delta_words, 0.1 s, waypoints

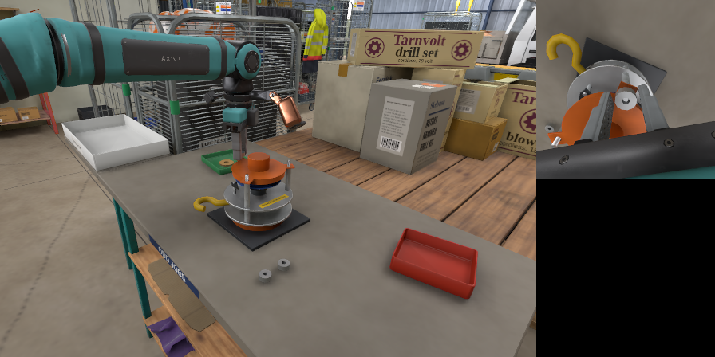R -67 289 750, 0 100 0, 23 0 97, 33. Base. Camera 454, 1 43 90, 100 -2 0

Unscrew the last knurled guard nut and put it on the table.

R away 1 cw 38 B500500500
